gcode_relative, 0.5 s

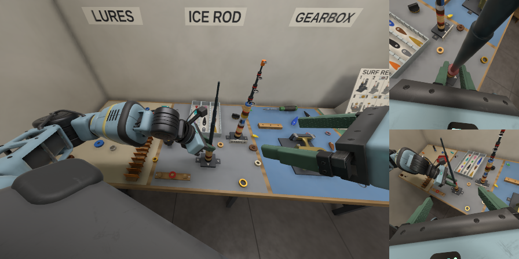R 414 -51 332, 38 68 -63, 87 -49 0, 110. L 496 114 115, 49 -48 -73, -72 -70 -1, 27. Base. Head 26 46. Camera 202 35 505, 63 30 -72, 44 -90 0

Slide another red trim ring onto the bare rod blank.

T2 G91 G1 X-0.2 Y0.2 Z-16.4 A0.0 B0.0 C0.0 S22.8
